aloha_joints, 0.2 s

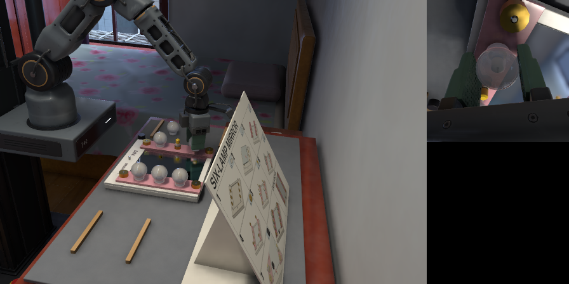R joints 0 34 104 0 42 150, 513 1 69, -1 0 -100, 50 -86 -1, 40. Torso joints 440. Base. Camera 716 -966 599, -13 87 -47, 98 18 6
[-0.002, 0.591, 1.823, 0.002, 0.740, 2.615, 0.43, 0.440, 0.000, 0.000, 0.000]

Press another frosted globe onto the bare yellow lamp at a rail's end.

[-0.002, 0.591, 1.823, 0.002, 0.738, 2.615, 0.33, 0.440, 0.000, 0.000, 0.000]
